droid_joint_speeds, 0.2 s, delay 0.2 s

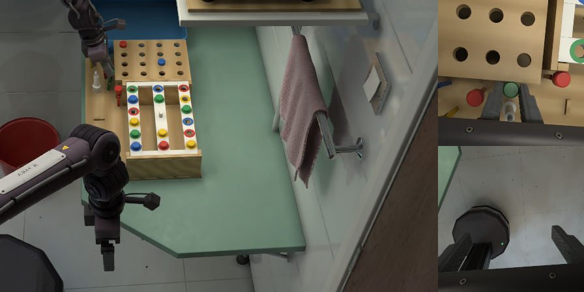R joints 140 61 -133 117 -82 20 138, 419 -308 1063, 0 0 -100, 0 -100 0, 110. L joints 69 89 -101 107 -41 -13 103, 417 439 833, 32 -1 -95, 3 -100 2, 21. Torso joints 760. Base. Camera 446 -1114 2317, 14 64 -76, 99 -10 9

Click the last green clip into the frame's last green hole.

[0.00, 0.00, 0.00, 0.00, 0.00, 0.00, 0.00, 0.00, 0.22, 0.29, 0.35, 0.32, -0.56, 0.11, 0.13, 1.00, 0.000, 0.000, 0.000, 0.00]
